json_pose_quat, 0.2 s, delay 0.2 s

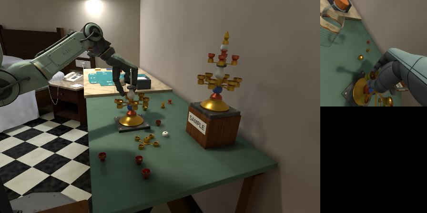R 420 272 128, 14 -22 -97, 87 50 1, 13, tips 20 34 148, 20 79 150, 8 54 76, -14 52 68. Base. Camera 493 -496 366, 9 93 -37, 100 -8 5
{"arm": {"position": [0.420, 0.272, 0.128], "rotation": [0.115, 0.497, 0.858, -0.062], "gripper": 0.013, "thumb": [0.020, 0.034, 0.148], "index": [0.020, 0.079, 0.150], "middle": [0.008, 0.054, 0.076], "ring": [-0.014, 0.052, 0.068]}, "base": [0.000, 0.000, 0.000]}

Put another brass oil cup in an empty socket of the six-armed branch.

{"arm": {"rotation": [0.118, 0.497, 0.858, -0.062], "gripper": 0.016, "thumb": [0.020, 0.032, 0.149], "index": [0.020, 0.081, 0.150], "middle": [0.008, 0.053, 0.076]}}
